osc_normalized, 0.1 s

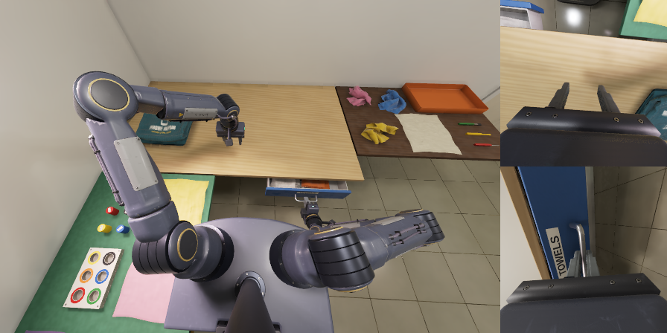R 340 -278 676, 86 0 -51, -51 0 -86, 10. L 512 104 933, 14 0 -99, -1 100 0, 54. Base. Head 3 60. Camera 38 2 1546, 49 3 -87, 5 -100 0

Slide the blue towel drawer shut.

[0.040, 0.000, 0.000, 0.000, 0.000, 0.000, 1.00, 0.000, 0.000, 0.000, 0.000, 0.000, 0.000, 0.01, 0.000, 0.000, 0.000, 0.000, 0.000]
